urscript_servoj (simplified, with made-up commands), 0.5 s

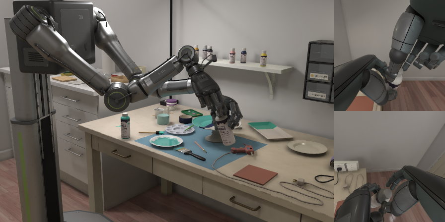R joints 46 -11 82 -39 -97 74, 793 -117 308, 32 14 -94, 45 -89 2, 44, tips 18 24 148, 28 87 149, 7 86 149, -12 48 78, -25 47 71. L joints 44 -8 59 37 -45 0, 817 -107 248, 9 -67 -73, -94 20 -29, 40, tips 18 -24 148, 28 -82 149, 7 -83 149, -12 -51 66, -26 -50 60. Torso joints 856. Camera 946 -1460 682, -25 93 -27, 97 26 0
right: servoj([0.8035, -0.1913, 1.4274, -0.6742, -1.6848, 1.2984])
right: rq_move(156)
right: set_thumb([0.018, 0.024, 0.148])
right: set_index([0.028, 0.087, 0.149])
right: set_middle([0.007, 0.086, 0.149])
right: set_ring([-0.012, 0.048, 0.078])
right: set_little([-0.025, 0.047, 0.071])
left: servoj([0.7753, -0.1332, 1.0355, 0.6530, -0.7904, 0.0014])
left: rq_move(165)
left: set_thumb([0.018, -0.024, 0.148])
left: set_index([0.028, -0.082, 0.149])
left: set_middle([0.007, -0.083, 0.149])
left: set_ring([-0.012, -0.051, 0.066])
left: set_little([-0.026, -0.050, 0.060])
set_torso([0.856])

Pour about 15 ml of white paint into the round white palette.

right: servoj([0.8119, -0.1894, 1.4110, -0.6773, -1.6896, 1.3028])
right: rq_move(175)
right: set_thumb([0.018, 0.029, 0.148])
right: set_index([0.028, 0.083, 0.149])
right: set_middle([0.007, 0.082, 0.149])
left: servoj([0.7753, -0.1333, 1.0368, 0.6528, -0.7913, 0.0016])
left: rq_move(197)
left: set_thumb([0.021, -0.067, 0.134])
left: set_index([0.025, -0.061, 0.143])
left: set_middle([0.007, -0.062, 0.141])
left: set_ring([-0.012, -0.052, 0.066])
left: set_little([-0.025, -0.049, 0.061])
